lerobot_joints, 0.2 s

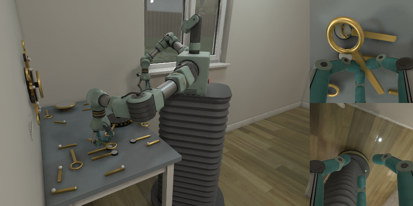R joints -51 131 20 107 -87 57 -13, 445 -382 923, 0 0 -100, -83 -56 0, 48, tips 0 -32 146, 28 16 146, -27 16 146. L joints 60 75 -68 108 -132 102 84, 405 440 884, 0 0 -100, 12 99 0, 7, tips 0 17 132, 7 -6 131, -6 -6 131. Torso joints 379. Base. Camera -54 1166 1404, 24 -91 -35, -97 -26 1
{"right_j1.pos": -50.8, "right_j2.pos": 131.1, "right_j3.pos": 20.1, "right_j4.pos": 107.2, "right_j5.pos": -87.4, "right_j6.pos": 56.5, "right_j7.pos": -13.3, "right_grip.pos": 34, "right_thumb_x.pos": 0.0, "right_thumb_y.pos": -31.7, "right_thumb_z.pos": 146.2, "right_index_x.pos": 27.7, "right_index_y.pos": 16.1, "right_index_z.pos": 146.3, "right_middle_x.pos": -27.4, "right_middle_y.pos": 16.0, "right_middle_z.pos": 146.5, "left_j1.pos": 59.7, "left_j2.pos": 74.8, "left_j3.pos": -68.3, "left_j4.pos": 108.1, "left_j5.pos": -131.6, "left_j6.pos": 102.4, "left_j7.pos": 83.7, "left_grip.pos": 5, "left_thumb_x.pos": 0.0, "left_thumb_y.pos": 16.8, "left_thumb_z.pos": 132.3, "left_index_x.pos": 6.6, "left_index_y.pos": -6.4, "left_index_z.pos": 130.5, "left_middle_x.pos": -6.0, "left_middle_y.pos": -6.3, "left_middle_z.pos": 131.1, "t1.pos": 378.8, "forward.pos": 0.0, "left.pos": 0.0, "turn_left.pos": 0.0}

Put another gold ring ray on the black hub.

{"right_j1.pos": -50.6, "right_j2.pos": 131.0, "right_j3.pos": 20.0, "right_j4.pos": 107.3, "right_j5.pos": -87.3, "right_j6.pos": 56.7, "right_j7.pos": -13.4, "right_grip.pos": 33, "right_thumb_x.pos": 0.0, "right_thumb_y.pos": -31.7, "right_thumb_z.pos": 146.2, "right_index_x.pos": 27.3, "right_index_y.pos": 16.0, "right_index_z.pos": 145.5, "right_middle_x.pos": -27.3, "right_middle_y.pos": 15.5, "right_middle_z.pos": 146.8, "left_j1.pos": 67.3, "left_j2.pos": 65.2, "left_j3.pos": -74.3, "left_j4.pos": 104.2, "left_j5.pos": -133.8, "left_j6.pos": 105.6, "left_j7.pos": 58.6, "left_grip.pos": 0, "left_thumb_x.pos": 0.0, "left_thumb_y.pos": 6.9, "left_thumb_z.pos": 126.3, "left_index_x.pos": 2.6, "left_index_y.pos": 2.5, "left_index_z.pos": 125.4, "left_middle_x.pos": 0.4, "left_middle_y.pos": 2.8, "left_middle_z.pos": 123.9, "t1.pos": 377.9, "forward.pos": -0.1, "left.pos": 0.0, "turn_left.pos": 0.0}
